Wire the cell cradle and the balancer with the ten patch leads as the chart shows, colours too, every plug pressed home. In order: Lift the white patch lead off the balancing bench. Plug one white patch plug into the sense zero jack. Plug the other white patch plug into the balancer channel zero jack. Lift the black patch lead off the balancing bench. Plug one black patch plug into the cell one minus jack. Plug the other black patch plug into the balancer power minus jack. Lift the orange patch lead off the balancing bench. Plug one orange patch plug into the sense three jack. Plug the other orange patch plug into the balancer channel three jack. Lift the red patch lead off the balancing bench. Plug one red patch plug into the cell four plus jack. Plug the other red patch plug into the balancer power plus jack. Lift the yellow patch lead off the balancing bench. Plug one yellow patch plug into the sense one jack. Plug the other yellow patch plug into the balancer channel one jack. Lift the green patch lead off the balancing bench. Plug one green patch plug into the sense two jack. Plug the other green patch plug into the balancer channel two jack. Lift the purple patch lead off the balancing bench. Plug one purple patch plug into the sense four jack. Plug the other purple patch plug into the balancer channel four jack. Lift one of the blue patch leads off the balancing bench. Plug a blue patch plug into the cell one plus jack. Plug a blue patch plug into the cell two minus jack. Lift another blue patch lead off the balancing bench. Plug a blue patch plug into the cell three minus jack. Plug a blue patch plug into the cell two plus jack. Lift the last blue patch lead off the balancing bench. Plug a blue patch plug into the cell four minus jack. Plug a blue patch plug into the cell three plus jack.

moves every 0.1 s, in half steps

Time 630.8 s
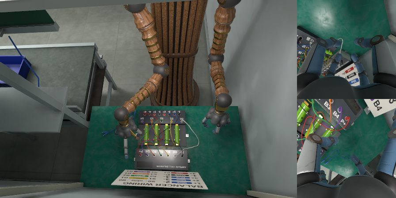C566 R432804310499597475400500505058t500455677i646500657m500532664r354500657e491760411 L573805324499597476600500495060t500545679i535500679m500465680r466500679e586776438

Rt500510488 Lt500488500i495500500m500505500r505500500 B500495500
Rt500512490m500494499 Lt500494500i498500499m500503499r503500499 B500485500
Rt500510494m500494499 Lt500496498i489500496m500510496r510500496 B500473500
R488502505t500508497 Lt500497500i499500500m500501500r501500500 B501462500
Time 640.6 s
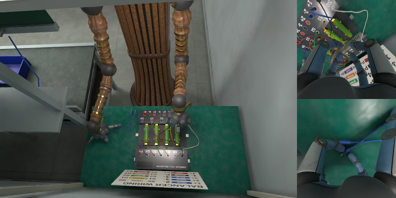C566 R369865329500600500550500414021t500480663i642500661m500520663r354500657e397770427 L513805327499597476600500495039t500529678i530500679m500471679r471500679e528776440

hold
R494500496i504500496
R488498493i502500498
R488500497
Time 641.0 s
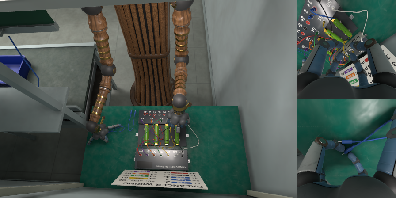C566 R367865328500600500550500413021t500480663i646500658m500520663r354500657e397770426 L513805327499597476600500495039t500529678i530500679m500471679r471500679e528776440

R494504498
hold
hold
Rm499501501
hold
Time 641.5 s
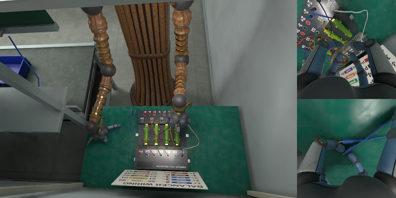C566 R367865328500600500550500413020t500480662i646500657m501519662r354500657e397770425 L513805327499597476600500495039t500529678i530500679m500471679r471500679e528775440

Rt500500501
R502500504m498502501
R504498506
R504500506t500499501m499502501
R502502504m500501501
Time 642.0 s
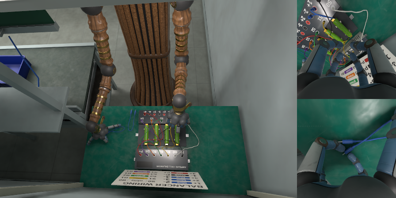C566 R367865328500600500550500413020t500480663i646500657m499520662r354500657e397770426 L513805327499597476600500495039t500529678i530500679m500471679r471500679e528776440

hold
Rt500502501m501498501
Rt500504501m501496501
Rt500505500m501495500
